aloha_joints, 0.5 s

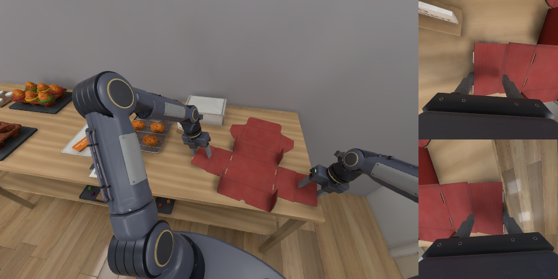R joints 30 39 31 98 -33 52 17, 480 -220 887, 0 24 -97, 0 -97 -24, 65. L joints 16 34 7 98 -14 47 0, 477 244 887, 0 -24 -97, 1 -97 24, 65. Torso joints 515. Base. Camera 46 30 1527, 61 25 -75, 38 -93 0
[0.272, 0.600, 0.122, 1.713, -0.241, 0.823, 0.001, 0.59, 0.518, 0.684, 0.543, 1.712, -0.575, 0.900, 0.299, 0.59, 0.515, 0.000, 0.000, 0.000]

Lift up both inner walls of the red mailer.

[0.130, 0.547, 0.133, 1.721, -0.249, 0.883, 0.147, 0.58, 0.386, 0.634, 0.559, 1.717, -0.544, 0.950, 0.416, 0.58, 0.515, 0.000, 0.000, 0.000]
